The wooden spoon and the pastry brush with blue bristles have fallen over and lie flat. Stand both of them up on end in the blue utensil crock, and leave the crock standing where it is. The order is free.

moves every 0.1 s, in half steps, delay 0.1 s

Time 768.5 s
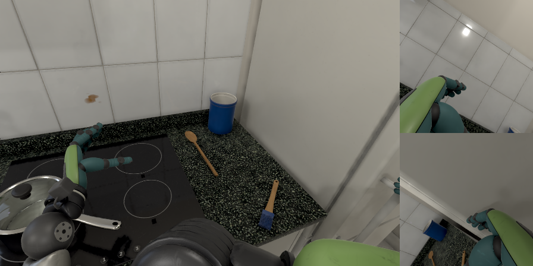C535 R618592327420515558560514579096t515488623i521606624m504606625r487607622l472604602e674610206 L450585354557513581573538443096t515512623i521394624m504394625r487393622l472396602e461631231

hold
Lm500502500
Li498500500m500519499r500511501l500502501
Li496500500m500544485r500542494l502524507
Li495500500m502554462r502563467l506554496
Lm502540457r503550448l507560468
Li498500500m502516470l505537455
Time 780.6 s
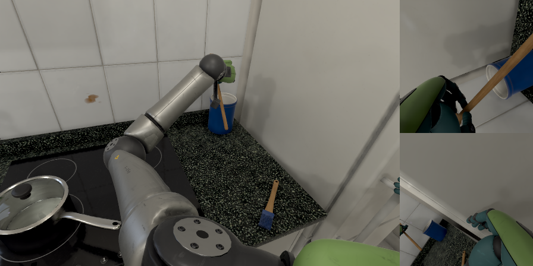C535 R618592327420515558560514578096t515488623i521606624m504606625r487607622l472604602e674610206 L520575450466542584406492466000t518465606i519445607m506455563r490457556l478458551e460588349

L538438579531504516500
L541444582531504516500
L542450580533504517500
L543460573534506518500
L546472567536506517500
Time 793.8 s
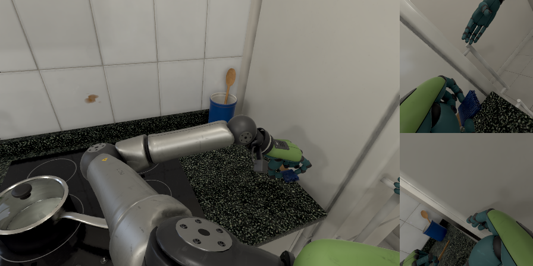C535 R618592327420515558560514579096t515488623i521606624m504606625r487607622l472604602e674610206 L568610360532595507405532495019t517477607i517431608m506455563r490457556l478458551e448589342

L498434574480474483500
L496436580479472485500e507482511
L495438584479472485500
L492440587480474483500
L488444589480474483500
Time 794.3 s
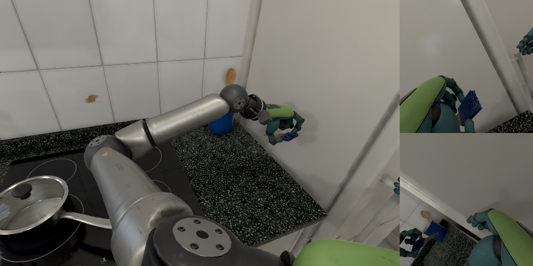C535 R618592327420515558560514579096t515488623i521606624m504606625r487607622l472604602e674610206 L568593378544590498415541467019t517477607i518431608m506455563r490457556l478458551e450585345

L486444595479472485500
L484450596479474485500t500491497i501511496
L480452598480474483500t500490496i501512495
L477458599479472485500t500491497i501511496
L477460599479472485500t500490496i502512495
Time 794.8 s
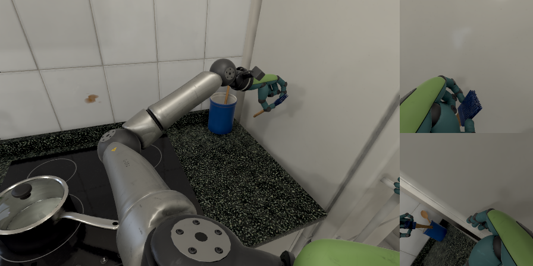C535 R618592327420515558560514578096t515488623i521606624m504606625r487607622l472604602e674610206 L565577405560580493435543438019t517477607i517431608m506455563r490457556l478458551e457583349

L476462600480472483500t500489496
L475466599482472485500e531478519
L473470597480472486500
L471476596479474485500
L470480595479474485500
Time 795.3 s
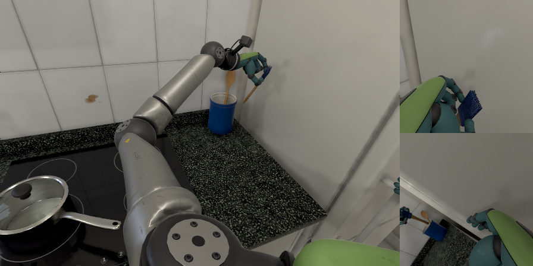C535 R618592327420515558560514578096t515488623i521606624m504606625r487607622l472604602e674610206 L558566432572569495459536416019t517477607i517431608m506455563r490457556l478458551e466579354

L471482591479472485500
L473486579480474486500
L475492570485476487500
L479496556488480490500
L482496543488484493500
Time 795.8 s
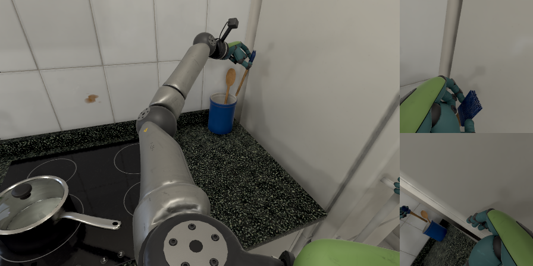C535 R618592327420515558560514578096t515488623i521606624m504606625r487607622l472604602e674610206 L551562455582558500484522404019t517477607i517431608m506455563r490457556l478458551e478573359

L487498531491488495500t501491497i502511496
L490500521495492496500t500495498i501507497
L497502510t500496499i501506498
L500500503500498500500
L500498500500498500500t500496498
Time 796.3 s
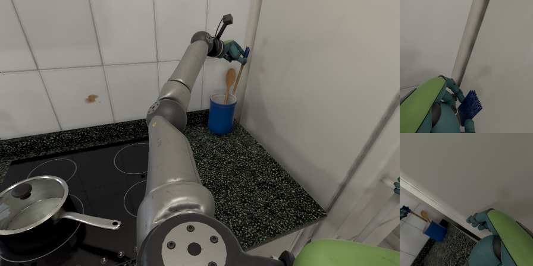C535 R618592327420515558560514579096t515488623i521606624m504606625r487607622l472604602e674610206 L548561463584554504495516401019t517477607i517431608m506455563r490457556l478458551e483569360

hold
hold
L497502503497496500500
L496504507497492500500
L493508512494486500500
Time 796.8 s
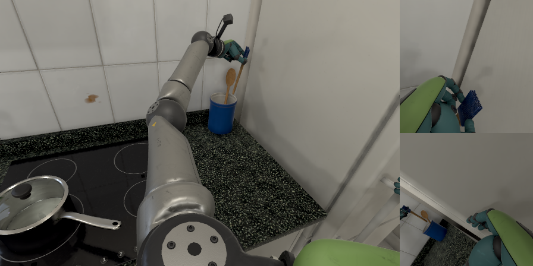C535 R618592327420515558560514579096t515488623i521606624m504606625r487607622l472604602e674610206 L548561463584554505496515401019t517477607i517430608m506455563r490457556l478458551e482569360

L490518518492482501500
L488540521490478502500
L488564521490476502500e485518496
L491582516492482501500e484526494
L493588512494488500500
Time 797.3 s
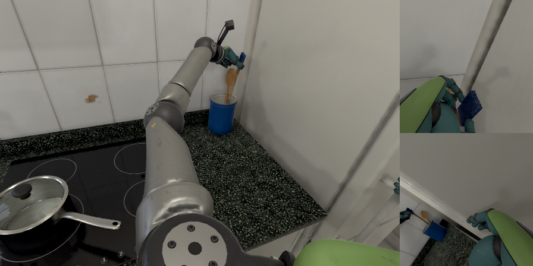C535 R618592327420515558560514579096t515488623i521606624m504606625r487607622l472604602e674610206 L545570468582556516514508401019t517477607i517430608m506455563r490457556l478458551e480571360

L495588509497490500500
L496586505497494500500
L496576502497496500500
L497566503
L499552502
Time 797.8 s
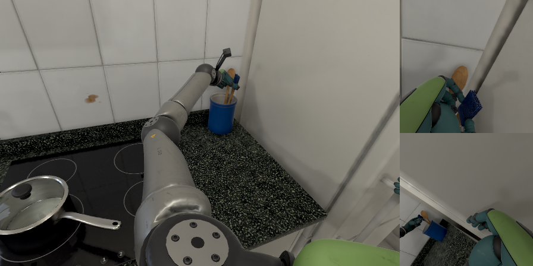C535 R618592327420515558560514579096t515488623i521606624m504606625r487607622l472604602e674610206 L543593471580556520522504402019t517477606i517430608m506455563r490457556l478458551e479581358

L500542500
L497532500
L497524500
hold
hold
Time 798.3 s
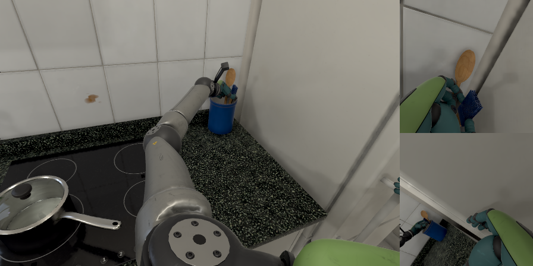C535 R618592327420515558560514579096t515488623i521606624m504606625r487607622l472604602e674610206 L543604471580556520522504403019t517477606i517430608m506455563r490457556l478458551e480586357

hold
L500500500
Lt499497499i501505498
Lt500499500i500502500
Lt500501500i500499500
Lt500502500i500499500
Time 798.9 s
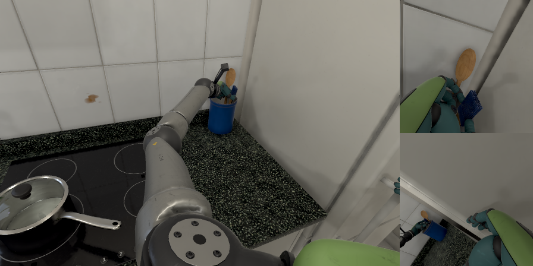C535 R618592327420515558560514579096t515488623i521606624m504606625r487607622l472604602e674610206 L543604471580556520522504403019t517477607i517430608m506455563r490457556l478458551e480586357

Lt500502500i500498500
Lt500503500i500498500
Lt499505500i499494499m500501502r500501501l500501501
Lt499506502i499493501m500501505r500503503
Lt499504501m500500506r500502506l501502505
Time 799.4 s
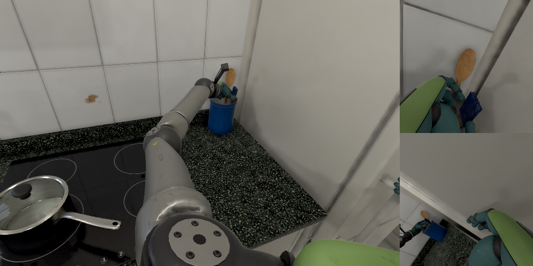C535 R618592327420515558560514579096t515488623i521606624m504606625r487607622l472604602e674610206 L543604471580556520522504402025t517481607i517426608m506455563r490457556l478458551e480586357

Lm500500506r500501504l501501504
L498498499i500499500m500500505r500500503
L490490497m500501505r500500502l501502503
L477482494
L462470489r500500502l500501502
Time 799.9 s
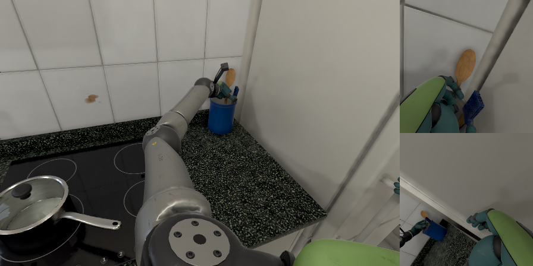C535 R618592327420515558560514579096t515488623i521606624m504606625r487607622l472604602e674610206 L542603470580556520522504402032t516485608i516421609m506456572r491460562l479461556e479586357

L452458483r500500502
L439446473l500499501e430478481
L436440464r499500502
L438442459l500499501
L448448456r500500501
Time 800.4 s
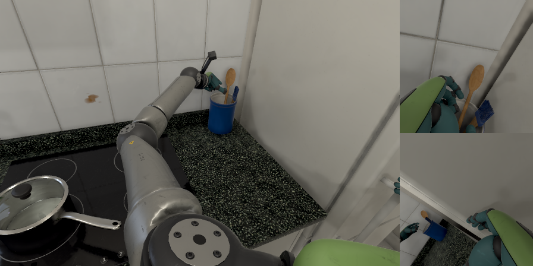C535 R618592327420515558560514579096t515488623i521606624m504606625r487607622l472604602e674610206 L528591465580556521522504403031t516485608i516421609m506456574r490460565l479461558e463582353

L458460457l500500501
L470470461
L482478469
L490484478
L495492488
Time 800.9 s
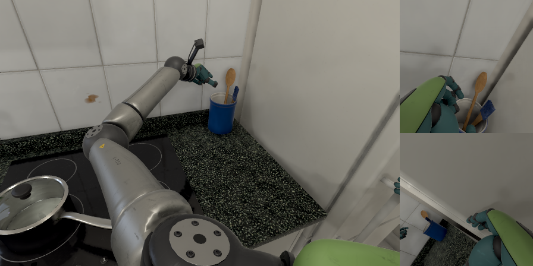C535 R618592327420515558560514579096t515488623i521606624m504606625r487607622l472604602e674610206 L518581454580556521522504403031t516485608i516421609m506456574r490460566l479461560e449579345

hold
hold
hold
hold
hold
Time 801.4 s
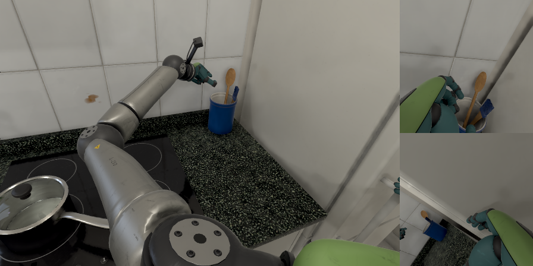C535 R618592327420515558560514579096t515488623i521606624m504606625r487607622l472604602e674610206 L518580453580556520522504403031t516485608i516421609m506456574r490460566l479461560e448578344

hold
hold
hold
hold
hold
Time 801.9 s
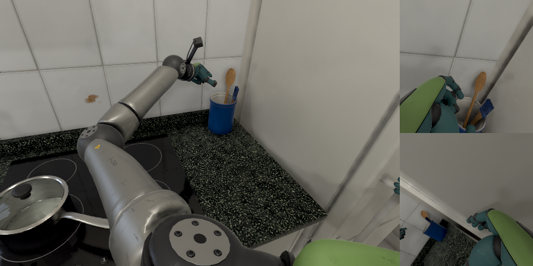C535 R618592327420515558560514579096t515488623i521606624m504606625r487607622l472604602e674610206 L518580453580556520522504403031t516485608i516421609m506456574r490460566l479461560e448578344

done
